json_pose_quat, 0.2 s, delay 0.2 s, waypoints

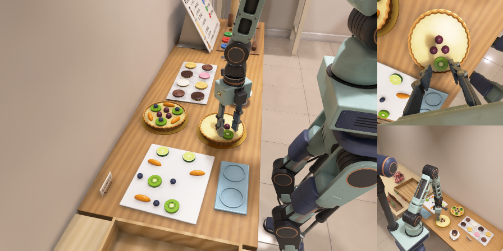R 360 58 61, 0 0 -100, -76 -65 1, 47. Base. Camera 336 775 678, 16 -74 -65, -97 -22 1
{"arm": {"position": [0.360, 0.058, 0.061], "rotation": [0.002, 0.909, -0.417, -0.001], "gripper": 0.047}, "base": [0.000, 0.000, 0.000]}

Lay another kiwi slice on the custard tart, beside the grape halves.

{"arm": {"position": [0.401, 0.166, 0.086], "rotation": [0.004, 0.933, -0.360, -0.001], "gripper": 0.054}, "base": [0.000, 0.000, 0.001]}
